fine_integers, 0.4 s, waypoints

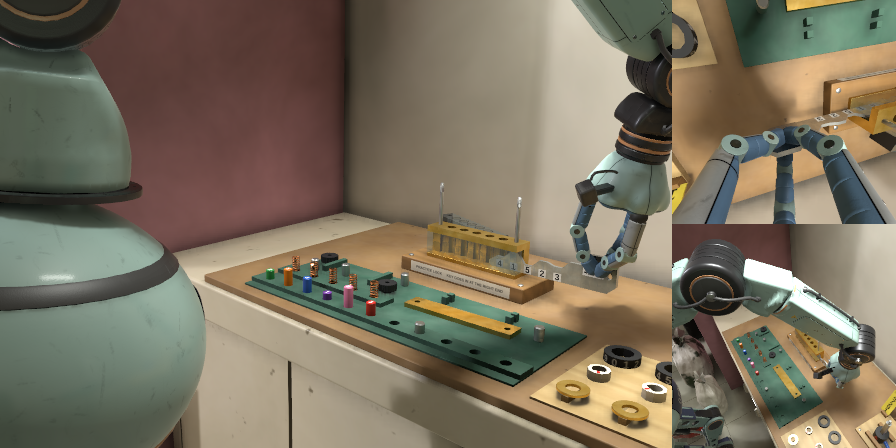R 552 -213 67, 4 24 -97, 60 77 22, 0, tips 0 -5 145, 6 2 146, -10 7 146. Base. Camera -265 -565 341, 68 68 -26, 71 -70 1
55178,-21254,6681,-9871,-29229,-3737,0,0,-507,14473,590,207,14571,-1028,688,14564,0,0,0

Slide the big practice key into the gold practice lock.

55169,-16160,6702,-10513,-29048,-3684,3754,0,2018,12547,-2747,-1550,11279,2270,-1362,11522,-45,14,-3
